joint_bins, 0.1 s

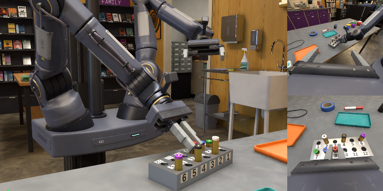R joints -6 46 23 114 49 -46 120, 559 -25 878, 80 11 -59, 14 -99 0, 15. L joints 39 -20 -1 131 59 68 59, 341 231 1072, 65 -66 -37, -73 -69 -5, 110. Torso joints 447. Camera 1023 -489 1094, -81 56 -15, 57 82 -1

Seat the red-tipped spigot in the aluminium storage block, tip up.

128 128 128 128 127 128 128 58 128 128 128 128 128 128 128 255 128
